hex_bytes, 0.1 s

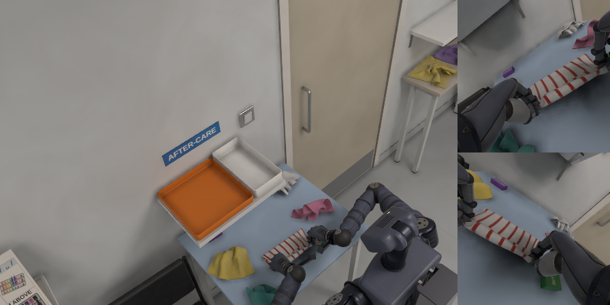R 164 1712 1049, -20 98 7, -57 -17 80, 0, tips 10 48 120, 19 54 125, 3 59 127, -13 49 122, -27 51 109. L 21 1711 946, 0 98 21, 57 17 -80, 0, tips 15 -41 124, 21 -55 126, 4 -53 125, -12 -49 121, -27 -50 110. Base. Camera 1763, -9 71 70, 99 13 0

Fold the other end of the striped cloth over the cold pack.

7FD7F4808800800800FFF800800800800800800800800800800800800800800800800800800800800800FF1800800800800800800800800800800800800800800800800800800
